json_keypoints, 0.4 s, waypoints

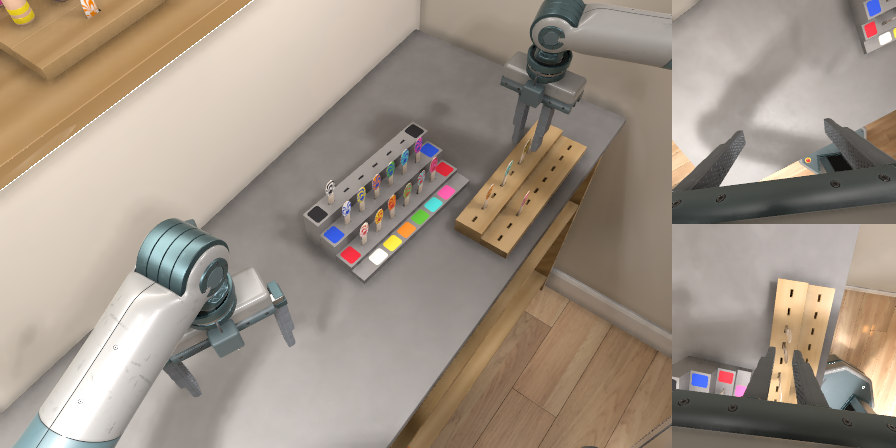R 652 -332 101, -1 0 -100, -93 -38 0, 28. L 471 315 213, 0 0 -100, 0 -100 0, 128. Base. Camera 123 288 952, 53 -21 -82, -47 -88 -8
{"right": {"points": [652.2, -332.3, 221.1, 673.7, -323.0, 101.0, 629.4, -341.1, 101.1]}, "left": {"points": [471.2, 314.7, 333.3, 471.0, 240.5, 213.4, 471.0, 388.5, 213.2]}, "base": [0.0, 0.0, 0.000]}

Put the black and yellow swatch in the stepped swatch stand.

{"right": {"points": [651.9, -331.7, 209.4, 673.8, -322.3, 89.4, 629.5, -340.4, 89.4]}, "left": {"points": [471.1, 314.8, 333.3, 470.8, 240.6, 213.5, 470.8, 388.6, 213.2]}, "base": [0.0, 0.1, 0.000]}
